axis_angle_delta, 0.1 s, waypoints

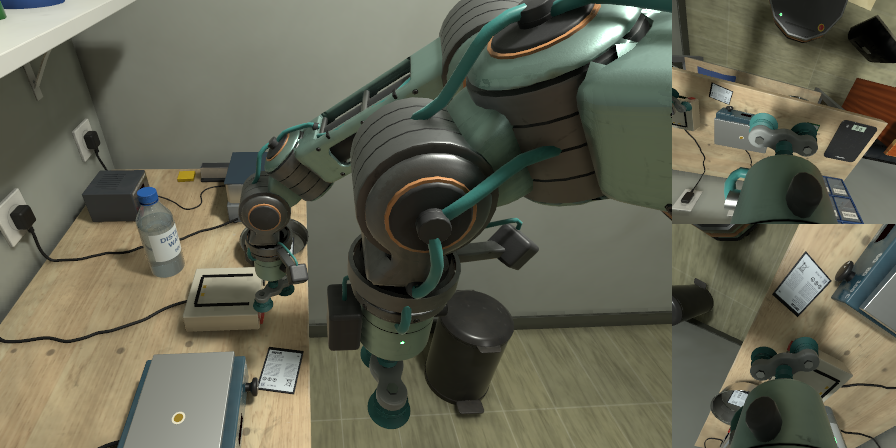R 632 -339 99, 0 0 -100, 71 70 0, 40. L 516 -42 313, 0 0 -100, 0 100 0, 40. Camera 577 150 619, -7 -80 -60, -100 7 3

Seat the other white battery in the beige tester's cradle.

right position: -0.4 7.0 -1.8; rotation: 0.02 0.06 1.00 5.1
left position: 0.0 0.0 0.0
